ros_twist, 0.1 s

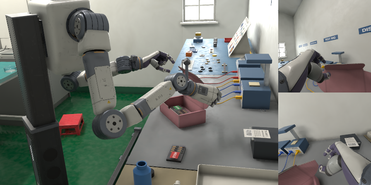R 531 -341 154, 64 42 -64, 55 -84 0, 22, tips 15 21 124, 15 72 125, 7 44 75, -10 40 66, -21 39 60. L 513 -75 243, 65 -55 -53, -71 -20 -68, 21, tips 15 -22 125, 15 -72 125, 7 -43 74, -10 -40 66, -21 -39 59. Base. Camera -353 -1232 657, 48 81 -35, 85 -53 -6

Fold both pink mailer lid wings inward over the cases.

right_twist: {linear: {x: 0.000, y: 0.000, z: 0.000}, angular: {x: 0.00, y: 0.00, z: 0.00}}
right_gripper: {position: 0.022}
right_thumb: {thumb_x: 0.000, thumb_y: 0.000, thumb_z: 0.000}
right_index: {index_x: 0.000, index_y: 0.000, index_z: 0.000}
right_middle: {middle_x: 0.000, middle_y: 0.000, middle_z: 0.000}
right_ring: {ring_x: 0.000, ring_y: 0.000, ring_z: 0.000}
right_little: {little_x: 0.000, little_y: 0.000, little_z: 0.000}
left_twist: {linear: {x: 0.123, y: 0.158, z: -0.101}, angular: {x: -0.43, y: 0.76, z: 0.21}}
left_gripper: {position: 0.021}
left_thumb: {thumb_x: 0.000, thumb_y: 0.000, thumb_z: 0.000}
left_index: {index_x: 0.000, index_y: 0.000, index_z: 0.000}
left_middle: {middle_x: 0.000, middle_y: 0.000, middle_z: 0.000}
left_ring: {ring_x: 0.000, ring_y: 0.000, ring_z: 0.000}
left_little: {little_x: 0.000, little_y: 0.000, little_z: 0.000}
cmd_vel: {linear: {x: 0.000, y: 0.000}, angular: {z: 0.00}}
